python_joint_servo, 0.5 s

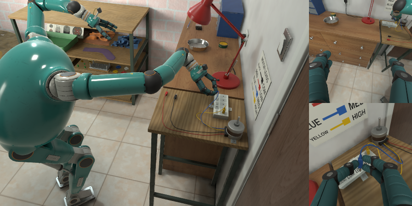R joints 115 62 -79 69 40 -99 -158, 711 -447 104, 29 -79 -54, -96 -22 -19, 6, tips 0 -12 145, 12 12 146, -12 10 147. L joints -1 110 61 138 -91 45 -49, 460 164 217, 66 -50 -55, -59 -81 3, 126, tips 0 75 145, 12 -74 147, -12 -74 147. Torso joints 319. Base. Camera -45 -1071 797, 42 64 -64, 85 -53 3
right.servo_j([2.009, 1.084, -1.381, 1.209, 0.703, -1.727, -2.752])
right.gripper.move(0.006)
right.move_thumb(0.000, -0.012, 0.145)
right.move_index(0.012, 0.012, 0.146)
right.move_middle(-0.012, 0.010, 0.147)
left.servo_j([-0.010, 1.918, 1.057, 2.410, -1.582, 0.794, -0.855])
left.gripper.move(0.126)
left.move_thumb(0.000, 0.075, 0.145)
left.move_index(0.012, -0.074, 0.147)
left.move_middle(-0.012, -0.074, 0.147)
torso.move(0.319)
base.move(0.000, 0.000, 0.000)

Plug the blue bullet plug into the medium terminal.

right.servo_j([1.962, 1.101, -1.550, 1.276, 0.445, -1.660, -2.798])
right.gripper.move(0.000)
right.move_thumb(0.000, 0.013, 0.131)
right.move_index(0.012, -0.009, 0.137)
right.move_middle(-0.012, -0.011, 0.136)
